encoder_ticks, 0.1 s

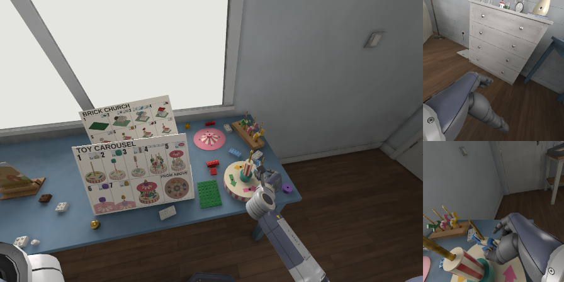R joints 74 13 -103 96 -44 -63 139, 539 -199 863, 79 21 -58, 25 -97 -1, 26, tips 15 18 124, 15 76 125, 7 43 74, -10 41 65, -22 40 58. L joints -42 -37 2 67 -28 -84 -134, 45 439 628, 37 67 -65, 87 -49 0, 96, tips 15 12 123, 21 -106 124, 4 -106 125, -13 -107 122, -28 -104 102. Torso joints 608. Base. Head 3 45. Camera 113 5 1471, 71 4 -71, 5 -100 0
2891,2200,878,3139,1548,1326,3625,26,15,18,124,15,76,125,7,43,74,-10,41,65,-22,40,58,1568,1623,2066,2812,1728,1090,526,96,15,12,123,21,-106,124,4,-106,125,-13,-107,122,-28,-104,102,608,0,0,2048,2083,2559

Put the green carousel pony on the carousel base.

2972,2248,770,3206,1579,1279,3631,26,15,18,124,15,76,125,7,43,74,-10,41,66,-22,40,60,1569,1623,2066,2812,1728,1090,527,96,15,12,123,21,-106,124,4,-106,125,-13,-107,122,-28,-104,102,608,0,0,2048,2083,2559
